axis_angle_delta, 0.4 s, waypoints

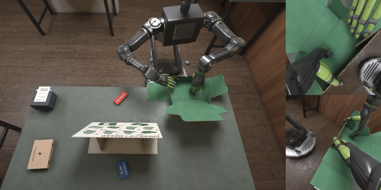R 434 -251 819, -19 -10 -98, 6 99 -11, 30, tips 55 103 75, 26 142 98, 4 154 101, -18 145 97, -40 124 84. L 472 -16 821, -40 20 -89, -81 37 45, 96, tips 16 8 123, 21 -103 125, 4 -103 125, -13 -105 122, -28 -103 103. Base. Camera 990 -486 1763, -45 9 -89, 18 98 1

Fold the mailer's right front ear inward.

right position: -0.3 -5.1 -0.1; rotation: 0.30 -0.82 -0.48 9.8; gripper: 3.1; thumb: 0.0 0.0 0.0; index: 0.2 0.4 -0.4; middle: 0.0 -0.1 0.1; ring: 0.0 0.0 0.0; little: 0.0 0.0 0.0
left position: 0.0 0.1 -0.9; rotation: 0.14 0.97 -0.21 1.7; thumb: 0.0 -0.3 0.1; index: 0.1 -0.1 0.0; middle: 0.1 -2.5 -0.7; ring: 0.0 0.0 0.0
base: 0.0 0.0 0.0
